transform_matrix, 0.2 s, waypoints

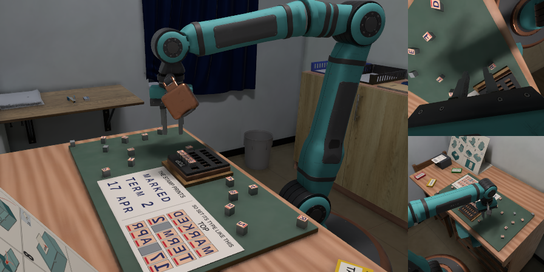R 419 -258 77, 1 1 -100, -65 76 0, 31. Camera 1077 360 404, -74 -57 -36, -61 79 0
matrix: -0.756 -0.655 0.008 0.419 -0.655 0.756 0.012 -0.258 -0.014 0.004 -1.000 0.077; gripper: 0.031

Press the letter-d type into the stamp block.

matrix: -0.894 -0.449 0.004 0.370 -0.449 0.894 0.002 -0.338 -0.005 0.000 -1.000 0.076
